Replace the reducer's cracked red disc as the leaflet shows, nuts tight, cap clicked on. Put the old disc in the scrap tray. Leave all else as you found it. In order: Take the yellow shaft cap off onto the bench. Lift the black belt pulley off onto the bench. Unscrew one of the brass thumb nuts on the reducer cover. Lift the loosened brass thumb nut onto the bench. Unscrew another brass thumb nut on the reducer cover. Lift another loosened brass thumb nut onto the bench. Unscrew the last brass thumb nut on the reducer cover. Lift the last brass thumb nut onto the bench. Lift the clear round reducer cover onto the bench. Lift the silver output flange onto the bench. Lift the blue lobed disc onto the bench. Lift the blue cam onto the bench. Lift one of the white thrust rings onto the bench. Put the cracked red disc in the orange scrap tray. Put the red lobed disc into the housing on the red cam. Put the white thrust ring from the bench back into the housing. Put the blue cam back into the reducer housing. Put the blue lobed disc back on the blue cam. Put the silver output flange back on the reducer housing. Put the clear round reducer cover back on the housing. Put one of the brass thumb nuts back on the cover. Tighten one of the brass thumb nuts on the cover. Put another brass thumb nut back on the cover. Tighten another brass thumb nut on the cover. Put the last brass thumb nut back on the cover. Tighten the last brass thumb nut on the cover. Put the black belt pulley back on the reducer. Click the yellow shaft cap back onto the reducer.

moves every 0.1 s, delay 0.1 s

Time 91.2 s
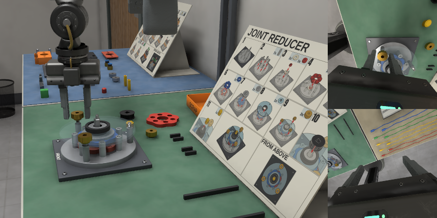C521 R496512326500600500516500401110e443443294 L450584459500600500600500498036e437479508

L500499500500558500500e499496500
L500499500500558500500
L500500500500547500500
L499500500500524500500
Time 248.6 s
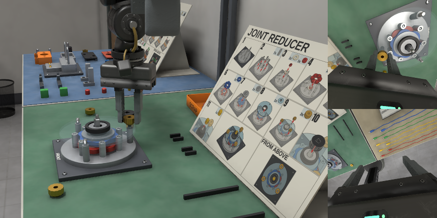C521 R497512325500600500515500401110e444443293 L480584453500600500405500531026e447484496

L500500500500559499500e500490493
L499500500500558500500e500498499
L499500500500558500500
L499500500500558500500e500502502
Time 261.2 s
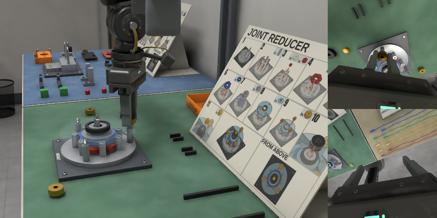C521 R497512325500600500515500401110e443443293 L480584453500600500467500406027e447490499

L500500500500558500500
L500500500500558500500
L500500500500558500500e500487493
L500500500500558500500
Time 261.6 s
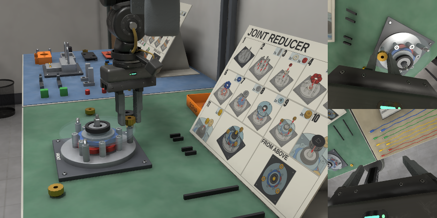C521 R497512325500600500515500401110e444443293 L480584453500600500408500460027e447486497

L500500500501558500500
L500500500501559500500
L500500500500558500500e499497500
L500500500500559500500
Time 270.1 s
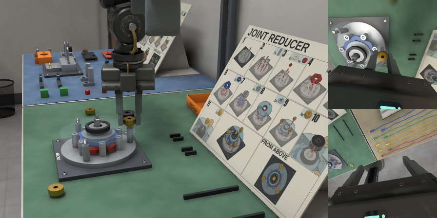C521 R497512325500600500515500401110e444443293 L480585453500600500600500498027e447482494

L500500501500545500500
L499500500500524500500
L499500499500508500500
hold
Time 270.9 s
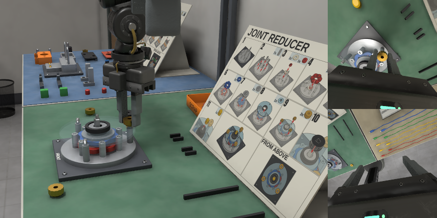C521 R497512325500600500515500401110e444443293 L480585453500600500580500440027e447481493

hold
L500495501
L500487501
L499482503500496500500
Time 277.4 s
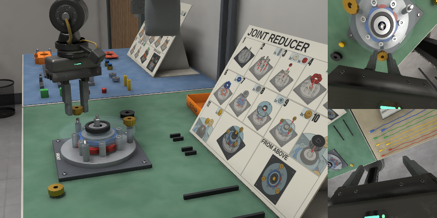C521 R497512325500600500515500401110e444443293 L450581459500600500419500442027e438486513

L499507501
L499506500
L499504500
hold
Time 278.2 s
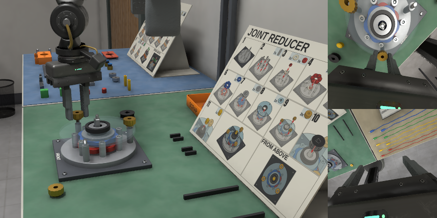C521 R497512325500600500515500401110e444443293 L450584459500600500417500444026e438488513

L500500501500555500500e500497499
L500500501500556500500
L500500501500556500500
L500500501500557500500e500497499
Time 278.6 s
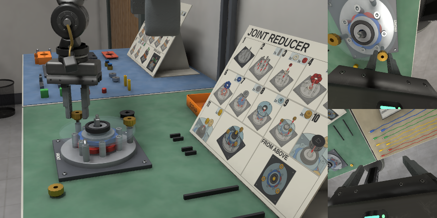C521 R497512325500600500515500401110e444443293 L450584459500600500402500518026e438488513

L501500500500556500500
L501500500500556499500
L501500500500556499500
L500500500500556500500e501498497
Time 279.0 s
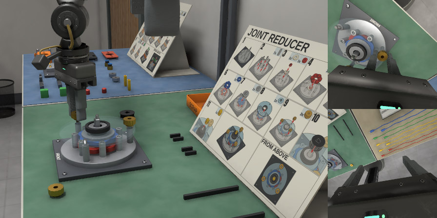C521 R497512325500600500515500401110e444443293 L450584459500600500445500584026e438487513

L500500500500556500500
L500500500500556499500
L500500500500556500500e500497499
L500500500500556500500
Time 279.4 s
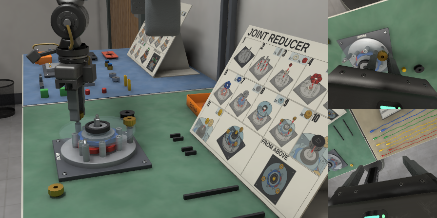C521 R497512325500600500515500401110e444443293 L450584459500600500523500597026e439487512

L500500500500556500500
L500500500500556500500e500497500
L500500500500556500500
L500500500500556500500
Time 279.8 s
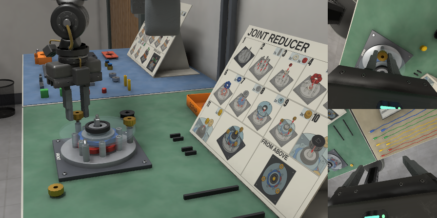C521 R497512325500600500515500401110e444443293 L450584459500600500586500552026e439486512

L500500500500557500500e500498499
L500500500500556500500
L500500500500556500500
L499500500500556500500e500498500
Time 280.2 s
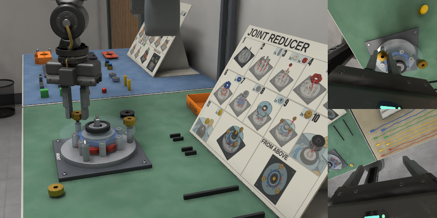C521 R497512325500600500515500401110e444443293 L450584459500600500596500474026e439485511

L499500500500556500500
L499500500500552500500
L500500500500534500500
L500500500500514500500
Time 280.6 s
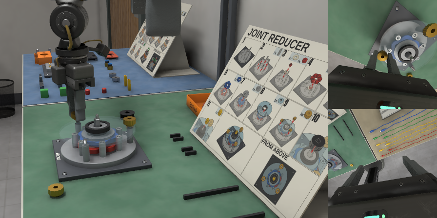C521 R497512325500600500515500401110e444443293 L450584459500600500552500415026e439485511

hold
hold
L500500500500500500514
L500500500500500500509
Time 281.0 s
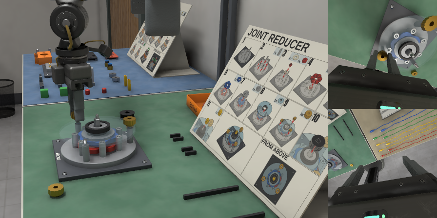C521 R497512325500600500515500401110e444443293 L450584459500600500548500412026e439485511

hold
hold
hold
hold
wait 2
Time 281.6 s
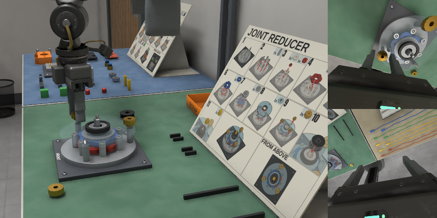C521 R497512325500600500515500401110e444443293 L450584459500600500547500412039e439485511

L500500500500496500500
L500500500500477500500e500498500
L500500501500456500500
L500500501500444500500
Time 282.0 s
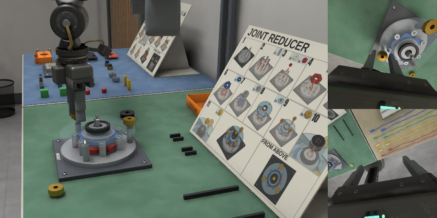C521 R497512325500600500515500401110e444443293 L450584459500600500558500419035e439485511

L500500500500442500500e500501500
L500500500500442500500
L500499500500442500500
L500499500500442500500e500500500
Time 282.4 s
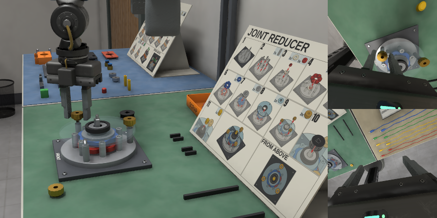C521 R497512325500600500515500401110e444443293 L450584459500600500599500486035e439485511

L500500500500441500500
L500500500500442500500
L500500500500442500500e499501502
L500499500500441499500
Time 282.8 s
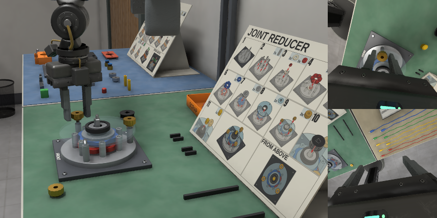C521 R497512325500600500515500401110e444443293 L450584459500600500577500564035e439486512

L500500500500441500500
L500500500500443500500e500500501
L500500500500442500500
L500499500500442500500
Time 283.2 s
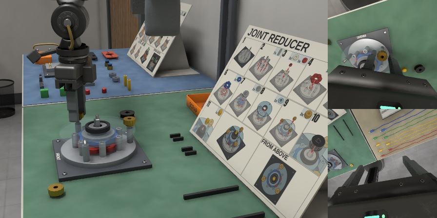C521 R497512325500600500515500401110e444443293 L450584459500600500504500600035e438487512

L499500500500441500500
L500500500500442500500e500500500
L500500500500442500500
L500499500500442500500
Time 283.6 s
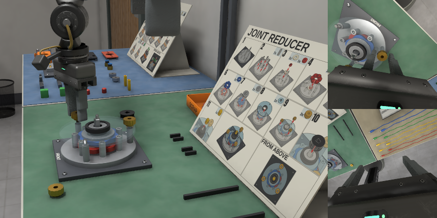C521 R497512325500600500515500401110e444443293 L450584459500600500428500569035e438487513

L499500500500442501500
L499500500500443501500e501501498
L500500500500443500500
L500500499500443500500
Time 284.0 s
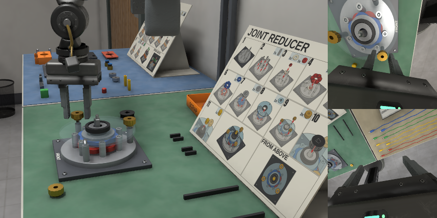C521 R497512325500600500515500401110e444443293 L450584459500600500400500493035e438488513

L500500500500442500500e500500500
L500499500500441500500
L500499500500446500464
L500500500500465500500
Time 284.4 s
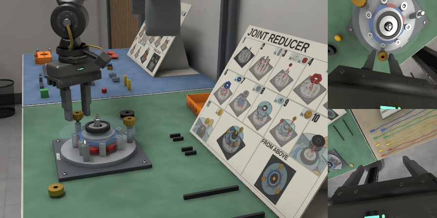C521 R497512325500600500515500401110e444443293 L450584459500600500438500421035e438488513

L500500500500486500500
hold
L500500500500504500500
L500500500500524500500e500497499
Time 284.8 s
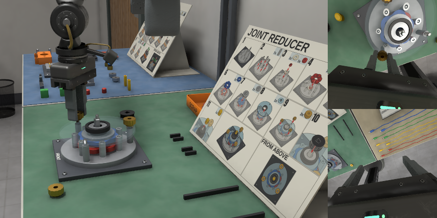C521 R497512325500600500515500401110e444443293 L450584459500600500465500406026e439489513

L500500500500545500500
L500500500500555500500
L500500500500557500500e500498500
L500500500500558500500
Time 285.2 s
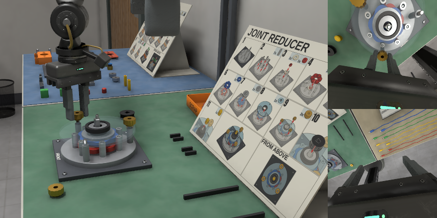C521 R497512325500600500515500401110e444443293 L450584459500600500423500437026e438489513

L500500500500558500500
L500500500500558500500e500497499
L500500500500559500500
L500500500500559500500
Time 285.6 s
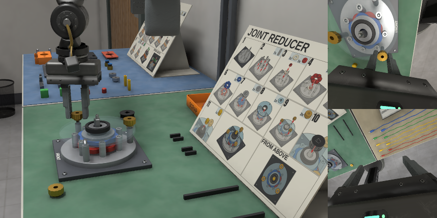C521 R497512325500600500515500401110e444443293 L450584459500600500401500514026e439488513

L500500500500558500500e500498500
L500500500500558500500
L500500500500558500500
L500500500500558500500e500498499
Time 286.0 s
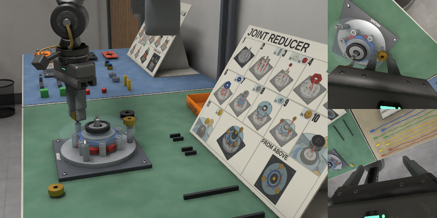C521 R497512325500600500515500401110e444443293 L450584459500600500444500583026e439487512

L500500500500558500500
L500500500500558500500
L500500500500559500500e500498500
L500500500500558500500
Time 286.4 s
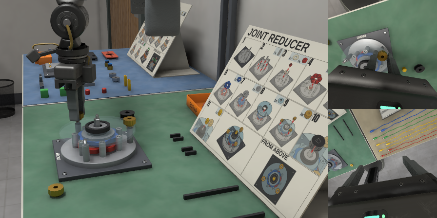C521 R497512325500600500515500401110e444443293 L450584459500600500524500597026e439487512

L500500500500559500500
L500500500500558500500e500497499
L500500500500558500500
L500500500500558500500
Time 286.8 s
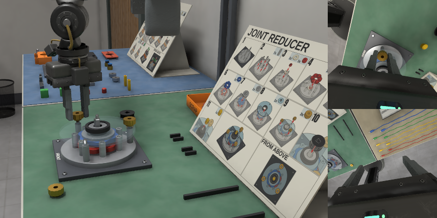C521 R497512325500600500515500401110e444443293 L450584459500600500583500556026e439486512

L500500500500558500500e500498500
L500500500500558500500
L500500500500559500500
L500500500500558500500e500498500
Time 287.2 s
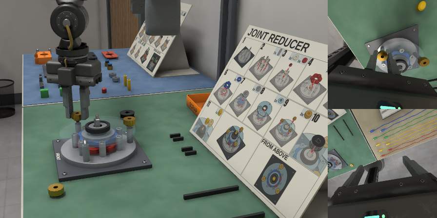C521 R497512325500600500515500401110e444443293 L450584459500600500594500466026e439485511

L500500500500554500500
L500500500500535500500
L500500500500514500500
L500500500500503500500
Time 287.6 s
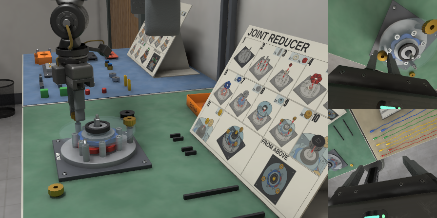C521 R497512325500600500515500401110e444443293 L450584459500600500549500413026e439485511

hold
hold
L500500500500500500515
L500500500500500500509
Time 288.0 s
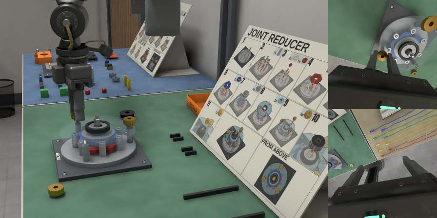C521 R497512325500600500515500401110e444443293 L450584459500600500547500412026e439485511

hold
hold
L500500500500496500500
L500500500500478500500
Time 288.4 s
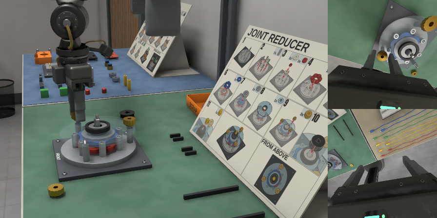C521 R497512325500600500515500401110e444443293 L450584459500600500547500412035e439485511

L500500500500459500500e500499499
L500500500500449500500
L500500500500447500500
L499500500500446500500
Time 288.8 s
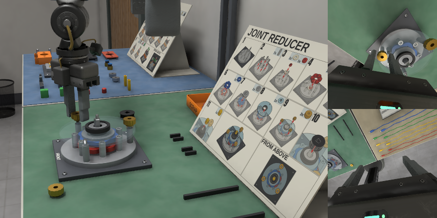C521 R497512325500600500515500401110e444443293 L450584459500600500583500444035e439485511

L499500501500445500500e499499502
L500500500500445500500
L500499500500446500500
L500500500500446500500
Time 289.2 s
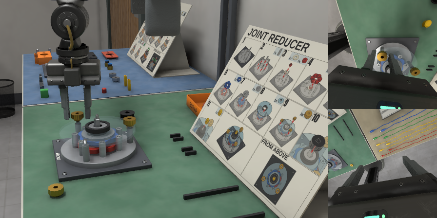C521 R497512325500600500515500401110e444443293 L450584459500600500598500519035e439485511

L500500500500446500500e500500500
L500500500500446500500
L500499500500446500500
L500500500500446500500
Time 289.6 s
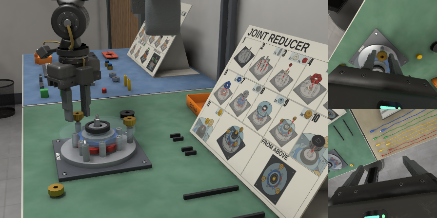C521 R497512325500600500515500401110e444443293 L450584459500600500557500582035e439486512

L500500500500446500500e500500499
L500500500500446500500
L500500500501446500500
L499500500501446500500
